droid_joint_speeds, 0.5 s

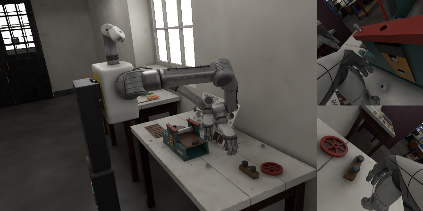R joints 87 38 -123 81 -91 78 -25, 555 -279 103, -10 -2 -100, -11 -99 3, 40, tips 14 23 134, 25 79 135, 6 79 136, -11 79 132. L joints 70 26 -104 53 -36 54 72, 596 11 60, 0 0 -100, 50 87 0, 58, tips 13 -14 134, 25 -88 135, 7 -89 135, -12 -89 131. Torso joints 853. Base. Camera -210 -1280 794, 34 89 -31, 92 -39 -11

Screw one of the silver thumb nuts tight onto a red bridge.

[0.00, 0.00, 0.00, 0.00, 0.00, 0.00, 0.00, 0.61, 0.000, 0.000, 0.000, 0.000, 0.000, 0.000, 0.000, 0.000, 0.000, 0.000, 0.000, 0.000, -0.11, -0.05, -0.01, -0.09, -0.01, -0.05, -0.07, 0.74, 0.006, -0.030, 0.001, 0.000, 0.033, 0.000, 0.000, 0.034, 0.000, 0.000, 0.033, 0.000, 0.000, 0.000, 0.000, 0.000]
